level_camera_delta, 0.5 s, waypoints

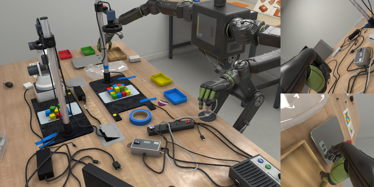R -290 790 1979, -7 89 45, -85 18 -50, 40, tips 15 20 124, 21 74 125, 4 77 125, -12 75 121, -27 76 109. L 218 639 953, -40 83 -39, 79 52 31, 0, tips 21 -44 80, 17 -48 125, 6 -44 74, -10 -40 66, -22 -39 60. Base. Camera 846, -2 51 86, 100 5 0

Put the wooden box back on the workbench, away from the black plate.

R528418555500499500499t500500500i500500500m500498500r500501500l500501500 L501500500500500500500t500500500i500500500m500500500r500500500l501501501 B500500500
